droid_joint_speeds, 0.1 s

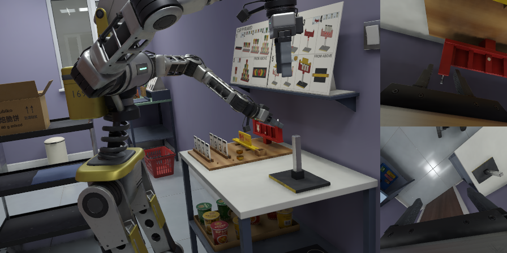R joints 122 34 -110 71 -65 98 -146, 516 -230 407, 0 0 -100, 0 100 0, 110. L joints 86 66 -122 96 10 -47 109, 545 456 125, 74 36 -57, -44 90 0, 50. Torso joints 463. Base. Camera 433 -1058 465, -17 96 -20, 98 15 -11

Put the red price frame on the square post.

[0.00, 0.00, 0.00, 0.00, 0.00, 0.00, 0.00, 0.00, -0.01, 0.00, 0.00, 0.00, -0.01, 0.00, 0.01, 0.54, 0.000, 0.000, 0.000, 0.00]
